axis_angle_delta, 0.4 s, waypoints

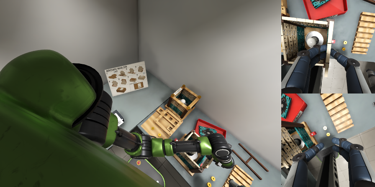R 336 -354 246, 18 -5 -98, -49 -87 -5, 20, tips 0 -19 145, 12 18 146, -12 18 147. L 413 -218 240, 16 -3 -99, -12 -99 1, 2, tips 0 10 145, 12 -9 145, -12 -9 145. Base. Camera 87 46 993, 44 38 -82, 66 -76 0

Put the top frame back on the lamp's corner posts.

right position: 0.0 0.0 0.0; gripper: 1.9; thumb: 0.0 0.0 0.0; index: 0.0 0.0 0.0; middle: 0.0 0.0 0.0
left position: 0.0 0.0 -5.3; gripper: 0.0; thumb: 0.0 -3.3 -2.1; index: 0.0 3.1 -2.1; middle: 0.0 3.0 -2.0
base: 0.0 0.0 0.0
